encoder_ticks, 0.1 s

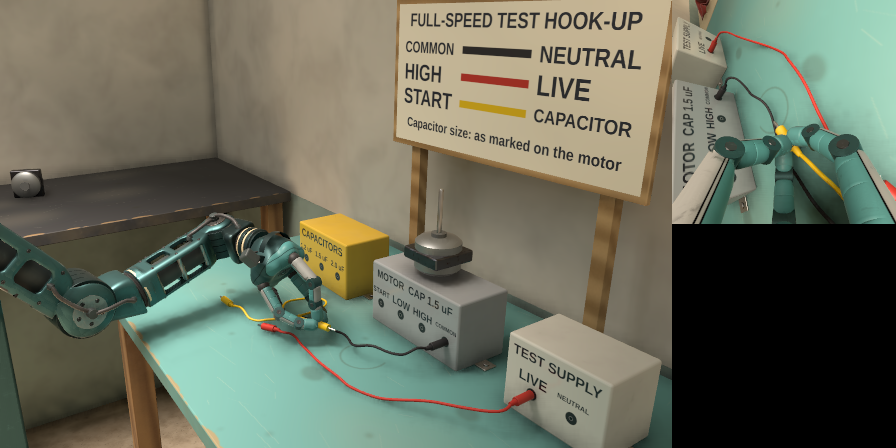R joints -102 34 73 -90 -83 -107, 196 540 884, 75 25 -62, -59 -19 -79, 0, tips 0 0 146, 11 6 152, -11 6 152. Torso joints 559. Base. Camera 964 91 1341, -80 51 -32, 53 84 0
890,2432,2878,1024,1101,835,0,0,0,146,11,6,152,-11,6,152,559,0,0,2048

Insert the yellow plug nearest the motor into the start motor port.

891,2402,2928,1024,1138,827,0,0,3,144,-9,-5,138,9,-5,138,559,0,0,2048
